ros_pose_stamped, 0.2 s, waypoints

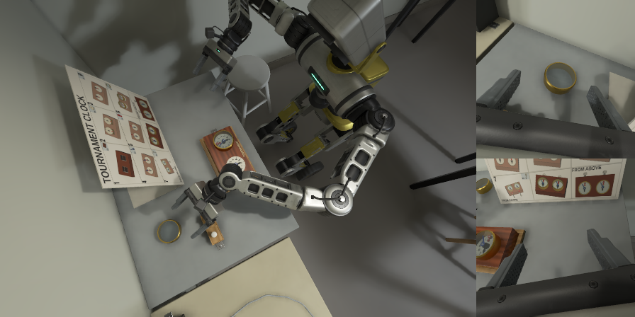R 456 -199 954, 78 22 -59, 27 -96 0, 87. L 708 215 901, 82 16 -54, 19 -98 0, 96. Base. Camera 595 317 1578, -17 -29 -94, -89 45 2
right_pose: {position: {x: 0.4562, y: -0.1993, z: 0.9539}, orientation: {x: -0.883, y: -0.121, z: -0.449, w: 0.061}}
right_gripper: {position: 0.0872}
left_pose: {position: {x: 0.7084, y: 0.2147, z: 0.9015}, orientation: {x: -0.874, y: -0.086, z: -0.475, w: 0.047}}
left_gripper: {position: 0.0963}
base: {forward: 0.0000, left: 0.0000, turn_left: 0.000}

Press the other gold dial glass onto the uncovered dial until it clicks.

right_pose: {position: {x: 0.4516, y: -0.2530, z: 0.9539}, orientation: {x: -0.884, y: -0.097, z: -0.454, w: 0.048}}
left_pose: {position: {x: 0.7442, y: 0.2079, z: 0.8815}, orientation: {x: -0.872, y: -0.089, z: -0.479, w: 0.049}}
base: {forward: -0.0005, left: 0.0000, turn_left: 0.000}
